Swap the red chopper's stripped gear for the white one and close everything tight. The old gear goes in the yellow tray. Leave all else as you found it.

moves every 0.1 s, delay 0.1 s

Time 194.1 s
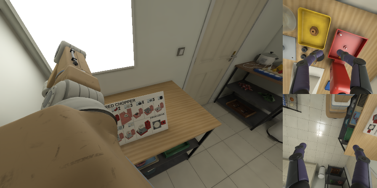C540 R600541256500600499446500584126t500426646i500574647e563482209 L392650352500600500438500579037t500527646i500473647e426537354 E557540

L499472550500510500500
L499473548500510500500
L499475543501509500500
L499480532501507500500
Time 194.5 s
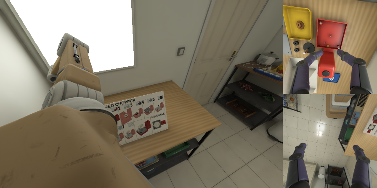C540 R600540256500600499446500584126t500426646i500574647e563482209 L391638373500600499451500587037t500527646i500473647e431532356 E557540

L500487520501505500500
L500493510
L500496502500501500500
L499498499
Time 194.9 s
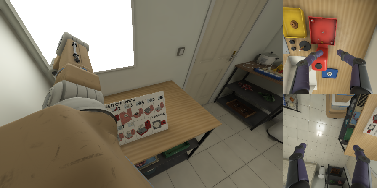C540 R600540255500600499446500584126t500426646i500574647e563482208 L391634381500600500456500590037t500527646i500473647e431531356 E557540

hold
hold
hold
B501500500
B506499500
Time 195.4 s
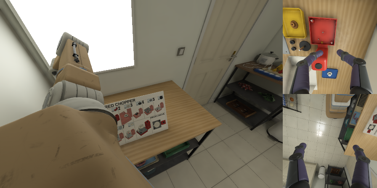C540 R600540255500600500446500584126t500426646i500574647e563482209 L391634381500600500456500590037t500527646i500473647e431531356 E557540

B512498500
B519497500
B525496500
B530494500
